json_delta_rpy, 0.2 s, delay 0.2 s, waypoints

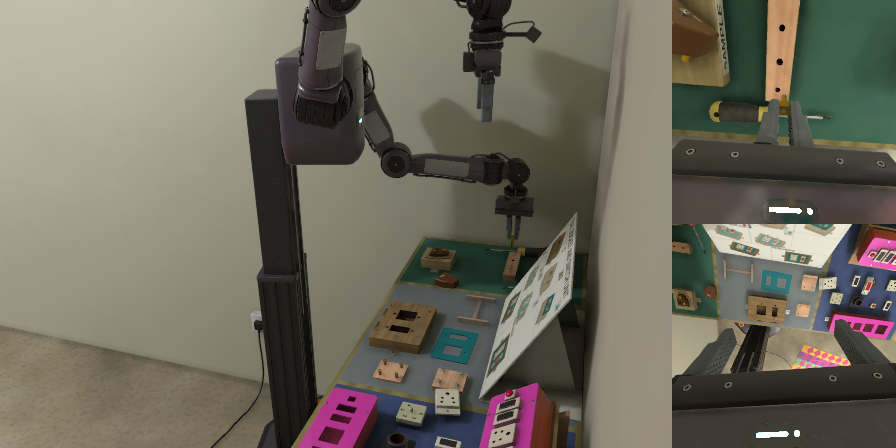R 425 -274 602, 0 0 -100, 0 -100 0, 110. L 569 249 93, 0 0 -100, -97 22 0, 10. Base. Camera 327 -1517 870, -16 91 -38, 99 15 -6

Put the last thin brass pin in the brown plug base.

{"right": {"position": {"x": -0.1, "y": -0.1, "z": 0.0}, "rotation": {"roll": 0.0, "pitch": -0.1, "yaw": 0.0}}, "left": {"position": {"x": -80.6, "y": -2.4, "z": 20.0}, "rotation": {"roll": -0.1, "pitch": 0.2, "yaw": -0.4}, "grip": 0.06}, "base": {"forward": 0.2, "left": -0.1, "turn_left": 0.0}}
